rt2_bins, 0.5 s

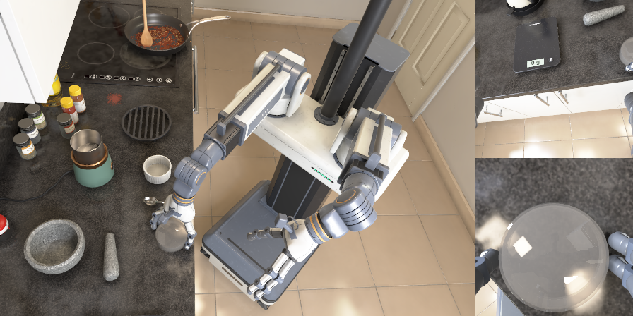R 599 -104 20, 31 4 -95, 13 -99 0, 98, tips 0 -58 145, 12 57 147, -12 57 146. L 604 160 273, 61 -41 -68, -74 -61 -29, 126, tips 0 75 145, 12 -74 147, -12 -74 147. Camera 935 250 1033, -54 -31 -78, -64 76 14

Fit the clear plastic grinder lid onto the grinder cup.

0 128 127 133 128 128 128 110 128 157 124 128 105 127 128 105 127 128 128 128 128 128 128 0 128 128 128 128 128 128 128 128 128
